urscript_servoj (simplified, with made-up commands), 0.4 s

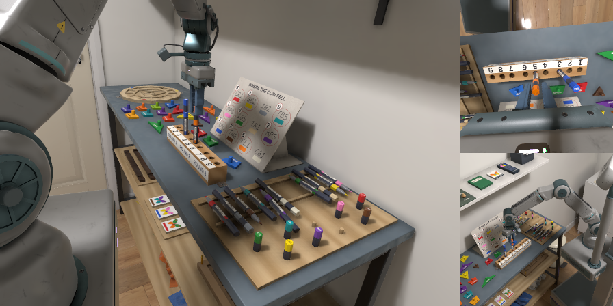R joints -50 38 7 85 -4 57 48, 388 474 148, -1 1 -100, -18 98 1, 21. Torso joints 518. Base. Camera 202 -280 391, 33 84 -43, 94 -33 7
servoj([-0.8808, 0.6551, 0.1219, 1.4870, -0.0759, 1.0027, 0.8378])
rq_move(207)
set_torso([0.518])
set_base([0.000, 0.000, 0.0000])

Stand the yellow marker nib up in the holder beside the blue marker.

servoj([-0.8765, 0.6265, 0.1258, 1.4657, -0.0704, 1.0525, 0.8331])
